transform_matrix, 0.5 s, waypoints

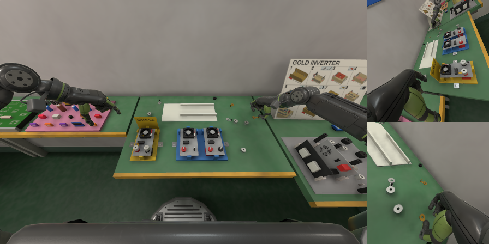R 553 -393 20, -1 0 -100, 93 38 0, 17, tips 17 25 107, 17 69 108, 7 44 74, -10 40 66, -21 39 59. L 419 303 146, 0 0 -100, -58 82 0, 59, tips 15 4 124, 15 -97 125, 7 -44 74, -10 -40 66, -21 -39 59. Base. Head 0 50. Camera 99 0 499, 64 0 -77, 0 -100 0
right matrix: -0.377 0.926 -0.005 0.553 0.926 0.377 0.000 -0.393 0.002 -0.005 -1.000 0.020; gripper: 0.017; thumb: 0.017 0.025 0.107; index: 0.017 0.069 0.108; middle: 0.007 0.044 0.074; ring: -0.010 0.040 0.066; little: -0.021 0.039 0.059
left matrix: -0.816 -0.578 0.000 0.419 -0.578 0.816 -0.002 0.303 0.001 -0.001 -1.000 0.146; gripper: 0.059; thumb: 0.015 0.004 0.124; index: 0.015 -0.097 0.125; middle: 0.007 -0.044 0.074; ring: -0.010 -0.040 0.066; little: -0.021 -0.039 0.059
base: 0.000 0.000 0.000
head: -0.002 0.872

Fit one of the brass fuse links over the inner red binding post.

right matrix: -0.323 0.946 0.001 0.553 0.946 0.323 0.004 -0.393 0.003 0.003 -1.000 -0.008
left matrix: -0.816 -0.578 0.000 0.419 -0.578 0.816 -0.003 0.303 0.002 -0.002 -1.000 0.147
base: 0.000 0.000 -0.001
